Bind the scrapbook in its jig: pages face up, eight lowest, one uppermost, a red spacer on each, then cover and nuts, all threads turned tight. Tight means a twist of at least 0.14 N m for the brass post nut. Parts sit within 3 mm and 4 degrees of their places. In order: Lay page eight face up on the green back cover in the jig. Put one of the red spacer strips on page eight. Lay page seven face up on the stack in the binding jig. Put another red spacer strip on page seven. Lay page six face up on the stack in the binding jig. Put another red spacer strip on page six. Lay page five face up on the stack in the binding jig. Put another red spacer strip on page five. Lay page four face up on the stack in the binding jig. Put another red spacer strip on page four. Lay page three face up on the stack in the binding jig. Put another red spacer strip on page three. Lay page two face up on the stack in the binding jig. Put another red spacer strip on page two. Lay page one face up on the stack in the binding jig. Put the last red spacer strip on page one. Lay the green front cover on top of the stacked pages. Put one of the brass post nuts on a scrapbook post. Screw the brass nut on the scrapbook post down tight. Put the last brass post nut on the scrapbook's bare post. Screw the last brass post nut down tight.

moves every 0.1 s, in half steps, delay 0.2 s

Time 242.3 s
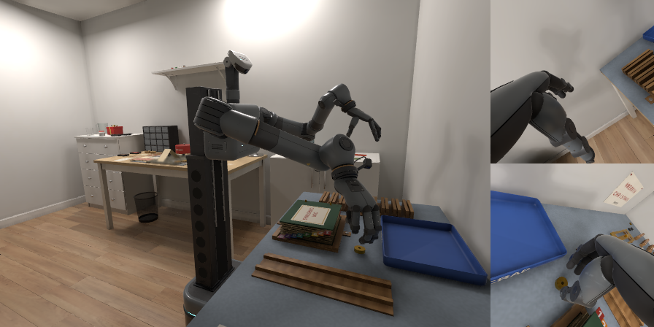C511 R570572394500600500512500401033t517522624i526572624m506571624r487540567e479499427 L627526523500600499411501546096t517513622i529394623m506393625r482393621e589526612

R500502500
R500506500
R501508497
R501510497
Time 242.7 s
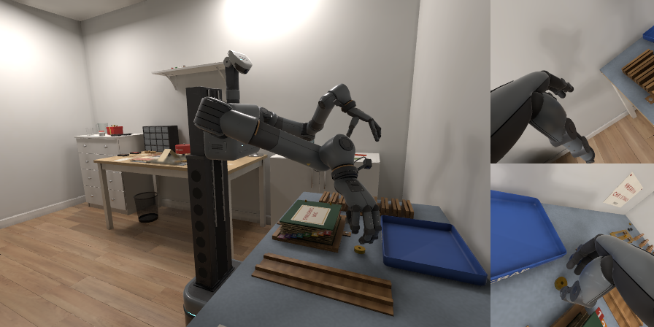C511 R570573394500600500512500401033t517522624i526572624m506571624r487540567e479500427 L627526523500600499411501546096t517513622i529394623m506393625r482393621e589526612

R499510498
R499510498
R499508498502500499500e503494501
R500510500e503494501
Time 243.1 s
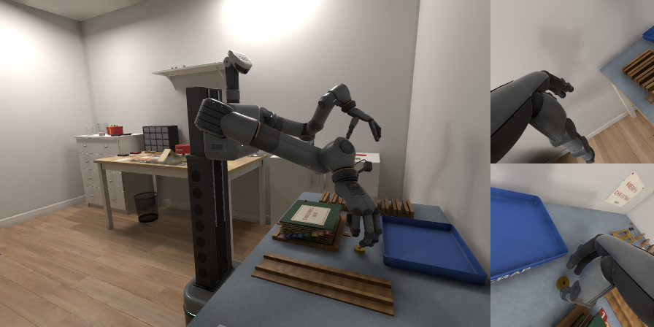C511 R570575393500600500512500401033t517522624i526572624m506571624r487540567e480501427 L627526523500600499411501546096t517513622i529394623m506393625r482393621e589526612

R502508499e500502500
R500510500
R500510500
R498510501
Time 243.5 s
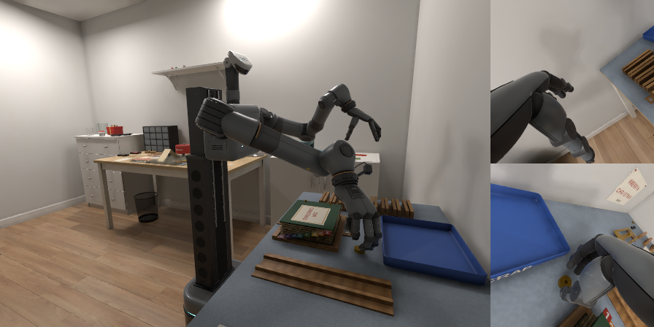C511 R571577393501600501512501401033t517522624i526572624m506571624r487540567e480501427 L627526523500600499411501546096t517513622i529394623m506393625r482393621e589526612

R500508500
R500506500
R500504500
R500504500
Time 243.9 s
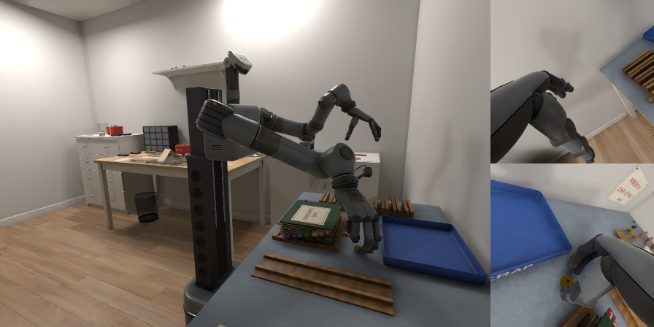C511 R570579393500600501512501401033t517522624i526572624m506571624r487540567e481501427 L627526523500600499411501546096t517513622i529394623m506393625r482393621e589526612

hold
R500502500
R500504500
hold
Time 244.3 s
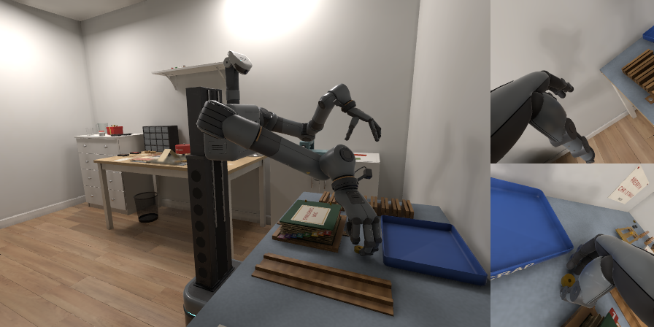C511 R571580393500600501512501401033t517522624i526572624m506571624r487540567e481502427 L627526523500600499411501546096t517513622i529394623m506393625r482393621e589526612

R498504501
R500504500
R500504500
R500504500
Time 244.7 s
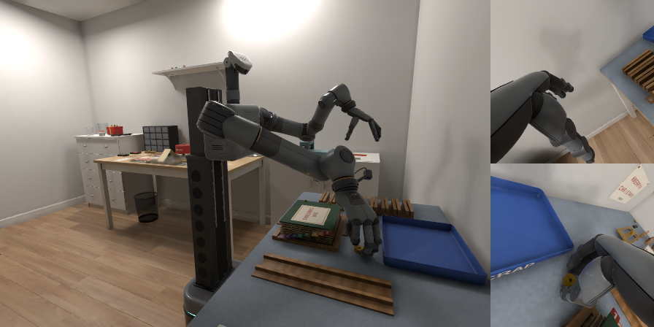C511 R570581393500600501512501401033t517522624i526572624m506571624r487540567e481502427 L627526523500600499411501546096t517513622i529394623m506393625r482393621e589526612

hold
R500504500
hold
R500500500
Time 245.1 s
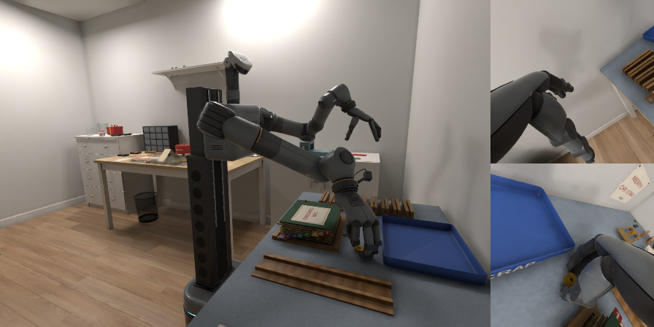C511 R571581393500600501512501401033t517522624i526572624m506571624r487540567e481502427 L627526523500600499411501546096t517513622i529394623m506393625r482393621e589526612

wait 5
Rt500502500i500500501m500499500
R498500501t500506500i500496500m500495500
Ri500495500
Rt500505500i499494500m500495500
R500500500t500504500i500495500m500495500
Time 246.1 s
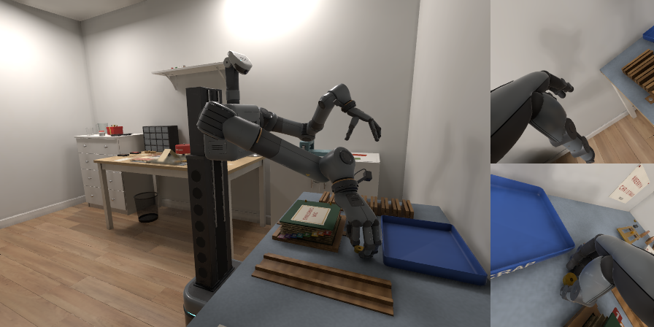C511 R570581393500600501512500401025t517527624i525569625m506568625r487540567e481503427 L627526523500600499411501546096t517513622i529394623m506393625r482393621e589526612

Rt500504500i499495500m500495500
Rt500499500i499494500m500500499
Rt500502499i500499499m500499499
Rt501508498i500498499m500497499r500500499
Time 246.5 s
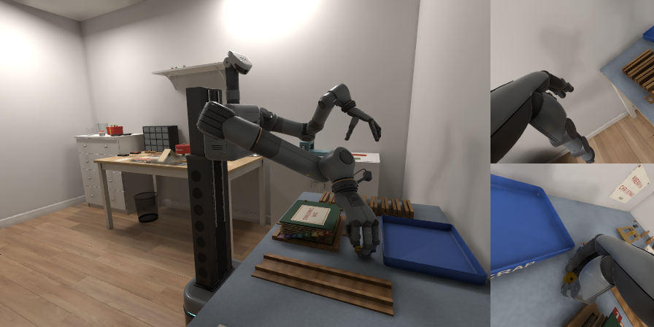C511 R570581393500600501512500401020t517528624i525564625m506565625r487540567e481502427 L627526523500600499411501546096t517513622i529394623m506393625r482393621e589526612

Rt501512497i500497499m500495499r500500497
Ri500496499
Rt501509498m500495498r500500497
Rr500500497
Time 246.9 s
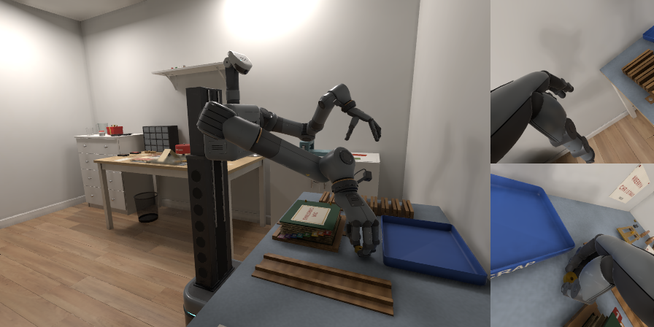C511 R570581393500600501512501401018t517530623i525563625m506565625r487540564e481503427 L627526523500600499411501546096t517513622i529394623m506393625r482393621e589526612

Rr500500497
hold
R500494500r500500497
R500486500498500501500
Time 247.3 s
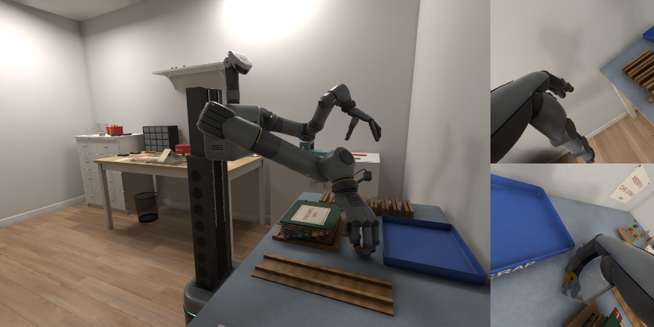C511 R570581393500600501512501401018t517530623i525563625m506564624r487540561e481503427 L627526523500600499411501546096t517513622i529394623m506393625r482393621e589526612

R500470504
R499452507500496500500t500509498r500501498
R498432514500492500500
R499418525500488500500
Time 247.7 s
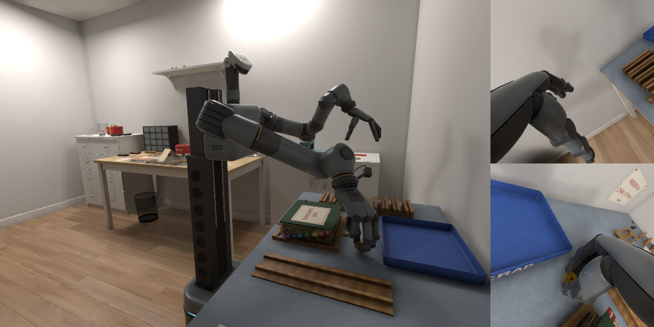C511 R570575394500600500513500401018t517530623i525563625m506564624r487541558e480500427 L627527523500600499411501546096t517513622i529394623m506393625r482393621e589526612

R500426538500482500500r500501499
R499442550500476500500
R496470563501470502500t501511497i500495498m500494498r500501499
R497486573501466502500t501512497e474480502
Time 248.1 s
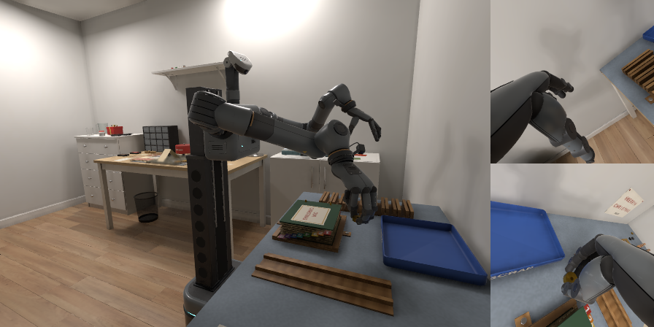C511 R570561401500600500525500403018t517530624i525563625m506564624r487542557e474494427 L627526523500600499411501546096t517513622i529394623m506393625r482393621e589526612

R496498579500464500500
R496500579500462500500t501509498i500497500m500495499
R497500578503462501500t501510497i500496499
R497500578503462501500t501508498
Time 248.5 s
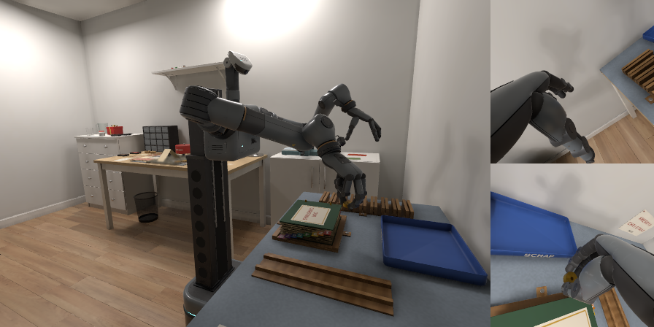C511 R570559418500600499550499413018t517530623i525563624m506565625r486543556e468491428 L627526523500600499411501546096t517513622i529394623m506393625r482393621e589526611

R496500579502462499500
R496502579500464500500
R497510573500466500500t500510497m500494497
R497520569502466499500t500509498i500496499m500495498
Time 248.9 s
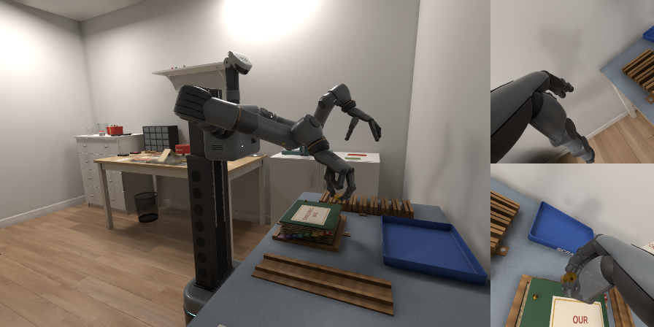C511 R569559435500600499572500431018t517530623i525563624m506565625r486543556e465491428 L627526523500600499411501546096t517513622i529394623m506393625r482393621e589526611

R498524553502474499500
R498522535500482500500
R498514519501456502500
R498506505503422501500e468476508
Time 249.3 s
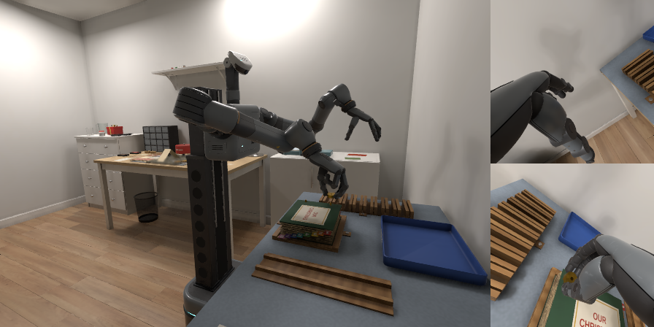C511 R569563446500600500584500445018t516530624i525563624m506564625r486543556e465492428 L627526523500600499411501546096t517513622i529394623m506393625r482393621e589526612

R499500498502412499500t501510497m500494498
R500498496502422499500t501511497i500495499
R500500496502430499500t501513496m500493497
R502498499500432500500i500494498
